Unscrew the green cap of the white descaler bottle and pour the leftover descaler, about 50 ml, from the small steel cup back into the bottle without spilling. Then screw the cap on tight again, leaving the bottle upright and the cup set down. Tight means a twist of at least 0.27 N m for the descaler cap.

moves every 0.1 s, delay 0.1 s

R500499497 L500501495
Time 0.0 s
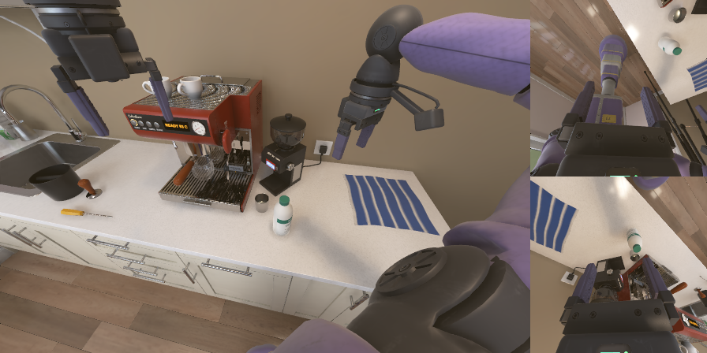C542 R545552326500600500417500445068e578512281 L457528306500600500583500555068e458502254

R499500498
R496504500501502502500
R491510503502504505500
R485517506502506508500
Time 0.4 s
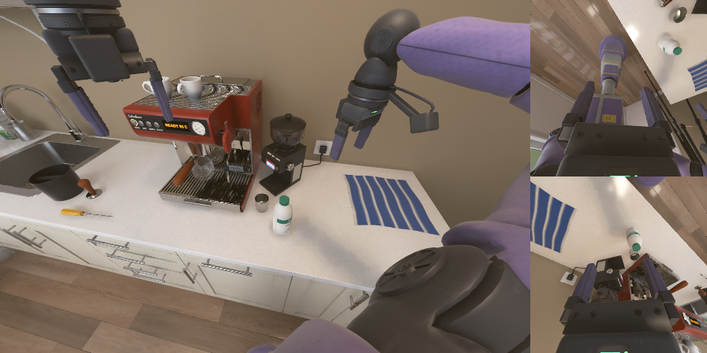C542 R543554327496600501415498447068e578514282 L457528306500600500583500555068e458502254

R480524508502510511500e498510509
R474529509502513514500e499513509
R468533509501516517500e499518511
R464535508500519521500e500522510
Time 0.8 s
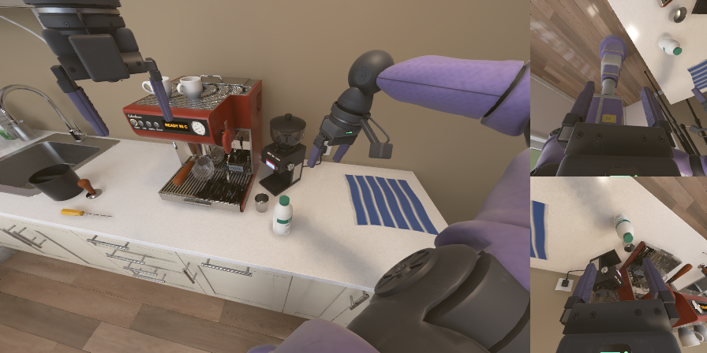C542 R531567332477597506409480464068e578520286 L457528306500600500583500555068e458502253

R461536505498523525500e501527509
R459536502495526528500e501530508
R460534499492528530500e501531505
R462530497489531533500e503533502
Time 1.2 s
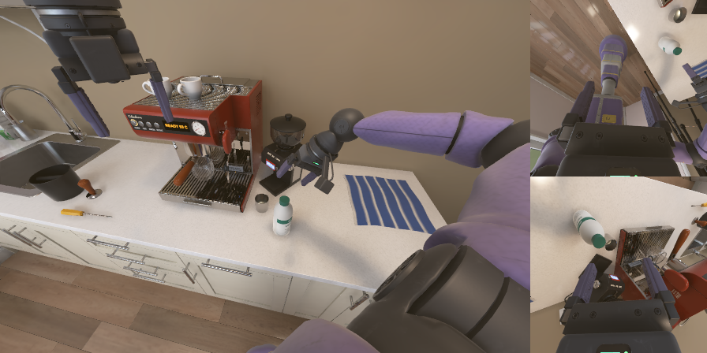C542 R513584335444581514418443502068e578531288 L457528306500600500583500555068e458502253

R467525495486533535500e503536498 Le501504503
R473519493484534536500e504538493
R481515491481535537500e504538489
R490511491480535538500e504535485
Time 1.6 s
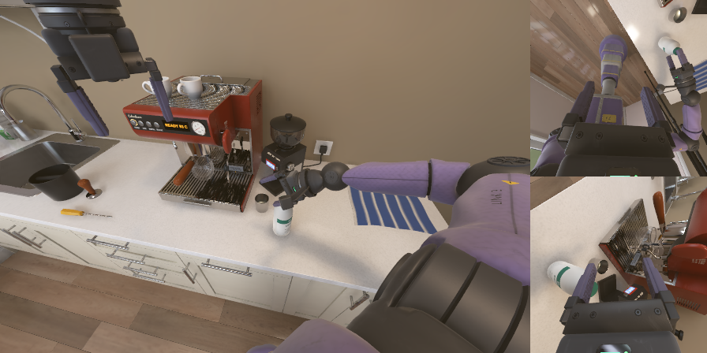C542 R501593333420549535472418550068e580545286 L457528306500600500583500555068e458502253

R499508491480535538500e503533484
R508505491480534537500e503531481 L500501496
R516504491482532535500e503527479
R522504490485530533500e502523479
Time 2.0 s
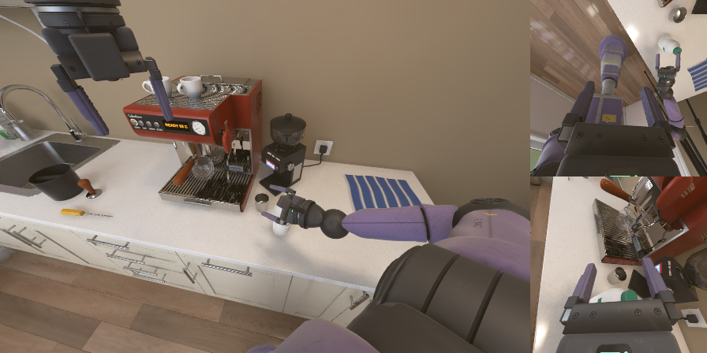C542 R504597330428519566547443568068e582557278 L457528306500600499583500555068e458503254

R525503489487528530500e502519479
R526502489490525527500e502516480
R526502488492522524500e501513483
R524502489494519519500e501509486
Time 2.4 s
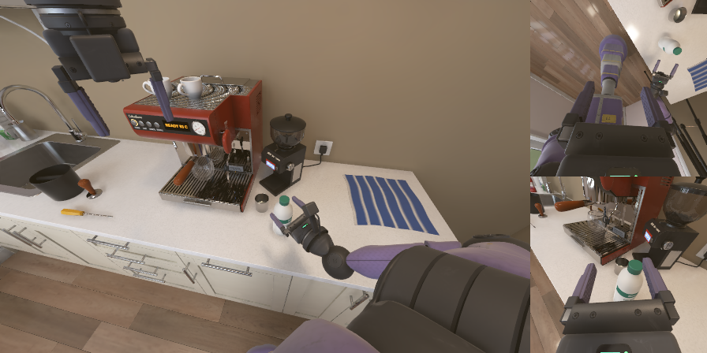C542 R516598326453506588586483548068e583564270 L457528306500600500583500555068e458503254

R520501490496515514500e500507488
R514500492498511510500e500505492
R508500495499506506500
R503500498500502502500
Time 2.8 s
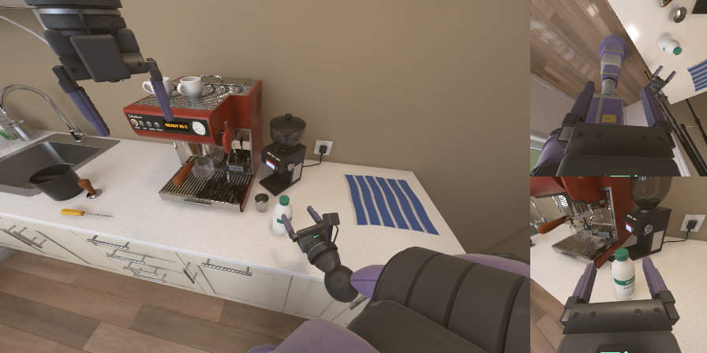C542 R523599323468504595595500532068e583566266 L457528306500600500583500555068e458503254

R500499499
hold
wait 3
R500499497
R499498496
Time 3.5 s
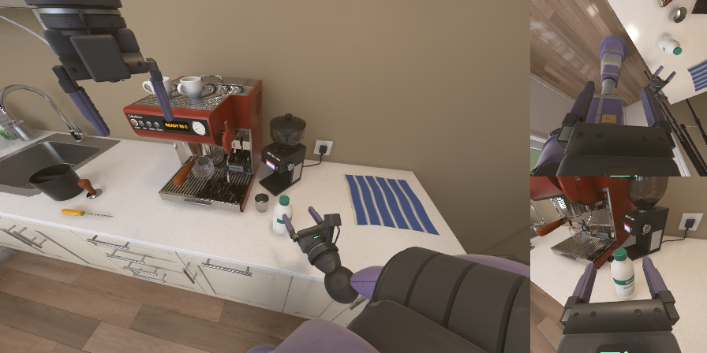C542 R523599323468504595595500532068e583566266 L457528306500600500583500555068e458503254

hold
hold
hold
R500501499 L500502496e499503501
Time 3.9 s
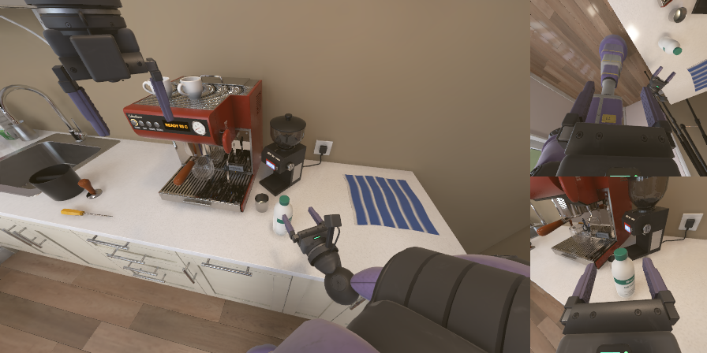C542 R522599322468504595595500532068e583566265 L457528306500600500583500555068e458503254

R500508499e499514488 L500509496e496510501
R500516498e499527477 L499517496e493519502
R500521498e497532475 L499523495e489523501
R500523498e494534476 L500525496e488524500
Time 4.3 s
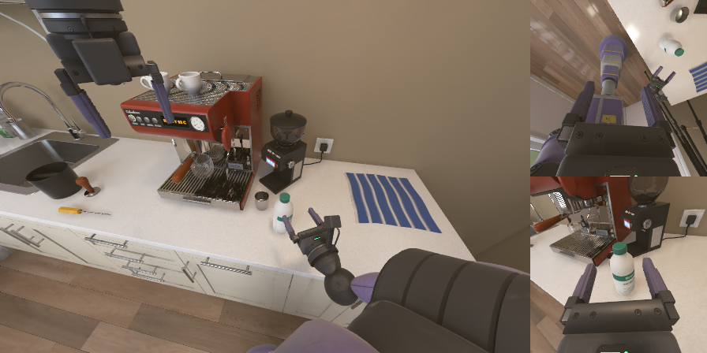C542 R523600322468504595595500532068e582570257 L457529306500600500583500555068e454503254

R500521498e493531478 L500522496e493525502
R500516498e493529479 L500517496e500525504
R500509498e493524479 L500510497e506522506
Re494514485 Le505512505
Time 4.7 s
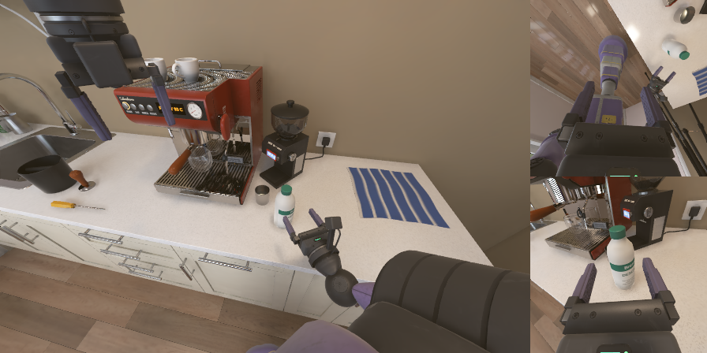C542 R523599322468504595595500532068e580574246 L457528306500600500583500555068e453504254

hold
hold
hold
hold
R497505508
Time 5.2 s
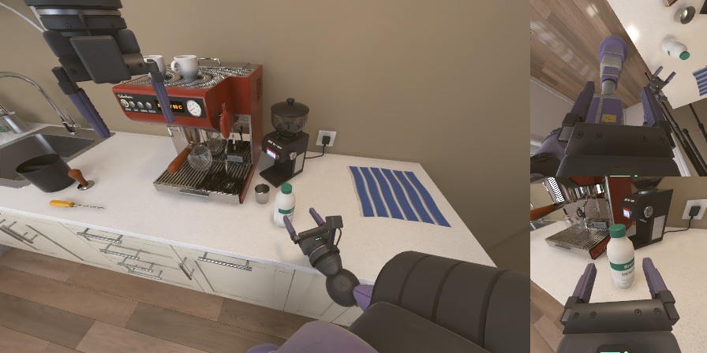C542 R523599322468504595595500532068e579575245 L457528306500600500583500555068e453505255

R493510517
R491513523
R491514525
R491513523
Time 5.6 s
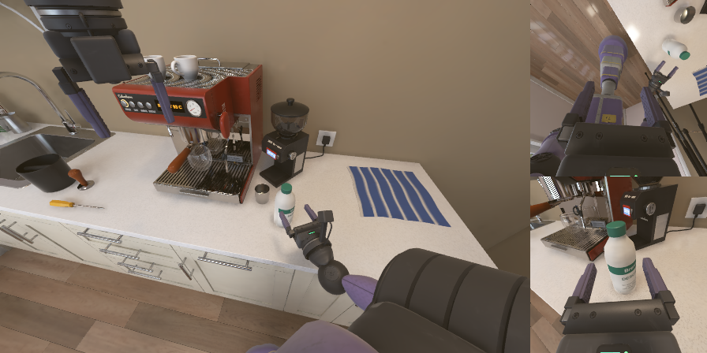C542 R520604330468503595595500532068e573582252 L457528306500600500583500555068e454505255

R492510521
R493507518
R494505516
R495503514
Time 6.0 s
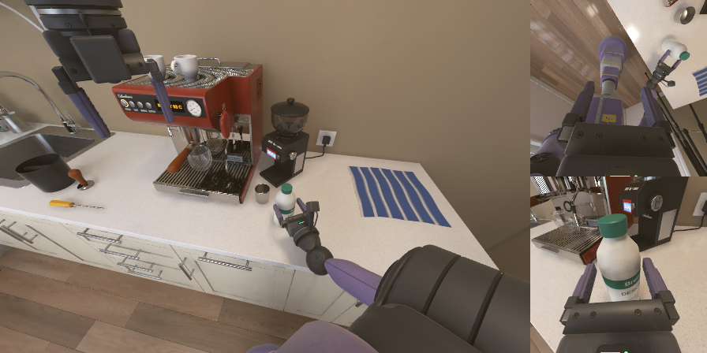C542 R517608340468503595595500532068e567586258 L457528306500600500583500555068e454505255

R496502512
R497501506
hold
hold
